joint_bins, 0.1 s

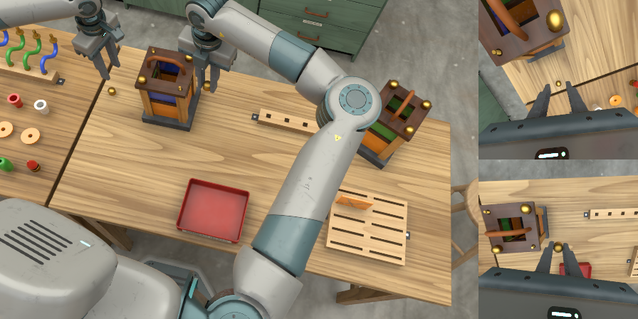R joints 101 20 -91 90 -80 93 -99, 625 -51 234, 0 0 -100, -18 -98 0, 24. L joints 100 39 -103 92 98 -83 -52, 655 244 154, -1 0 -100, -97 23 1, 40. Torso joints 699. Base. Camera 74 -196 1053, 41 2 -91, 22 -97 8

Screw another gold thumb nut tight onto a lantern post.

129 121 132 123 129 132 93 0 124 128 125 125 125 132 166 80 128 128 128 128
